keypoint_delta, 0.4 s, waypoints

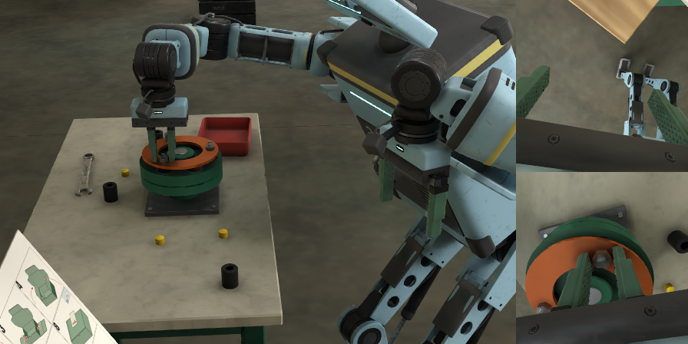R -212 682 1482, 0 100 1, -100 0 0, 25. L 216 567 1021, 0 100 0, -43 0 90, 110. Base. Camera 817, -1 44 90, 100 2 0

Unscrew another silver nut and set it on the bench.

R500500499484500467516500536 L499500500501500501501500501 B500500500
